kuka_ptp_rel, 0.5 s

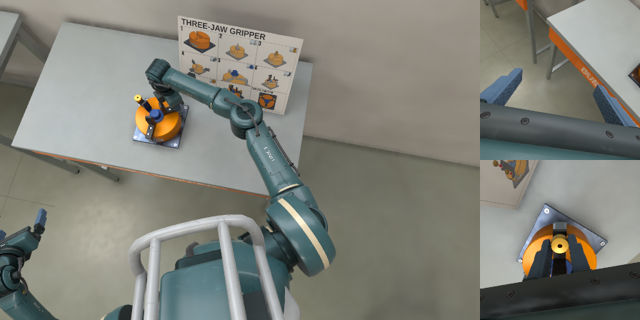R joints 81 14 -87 40 -96 84 118, 627 -167 115, 0 0 -100, -100 2 0, 25. L joints 10 41 16 122 -135 85 7, 487 384 239, 74 -6 -67, -8 -100 0, 110. Torso joints 492. Base. Camera 108 -102 1079, 22 -14 -97, -56 -83 -1

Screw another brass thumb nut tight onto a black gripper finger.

R: PTP_REL {A1 -0.30, A2 -0.03, A3 0.86, A4 -0.02, A5 -0.90, A6 0.20, A7 45.07}
R: GRIP(0.0)
